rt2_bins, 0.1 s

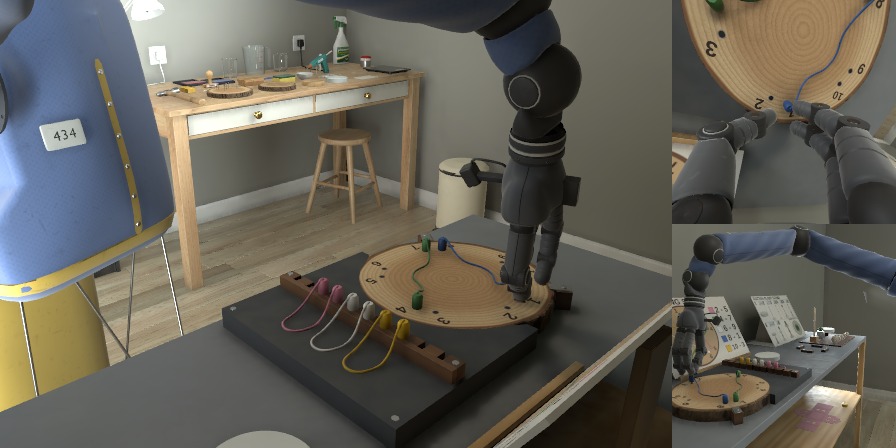R 865 45 45, 1 22 -97, 7 97 22, 19, tips 0 -21 177, 15 20 178, -15 20 178. Camera 958 -666 397, -43 82 -38, 89 46 -1

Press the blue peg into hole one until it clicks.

0 129 126 128 129 128 127 224 128 128 128 128 128 128 128 128 128
